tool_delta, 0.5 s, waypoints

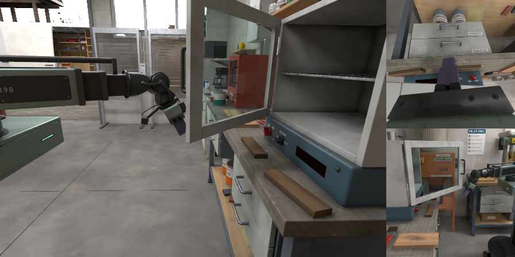R -34 218 727, 45 89 11, -23 0 97, 0. Base. Camera 1227, 0 28 96, 100 -1 0

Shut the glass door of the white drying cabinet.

R462446492533474550501 B500500500
